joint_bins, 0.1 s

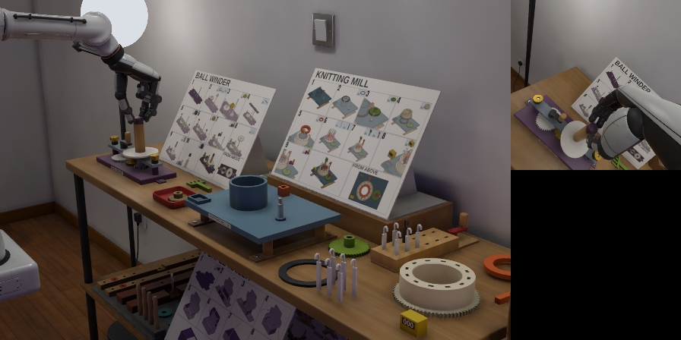R joints -14 -6 104 -18 53 -8, 588 146 173, -1 -1 -100, 98 18 -1, 24, tips 21 46 175, 34 92 178, 8 90 177, -14 61 79, -31 59 72. Torso joints 289. Base. Camera -296 -1737 638, 54 79 -30, 82 -57 -2

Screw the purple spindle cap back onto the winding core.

128 128 128 128 128 128 55 128 127 128 128 128 128 128 128 128 128 128 128 128 128 128 128 128 128 128
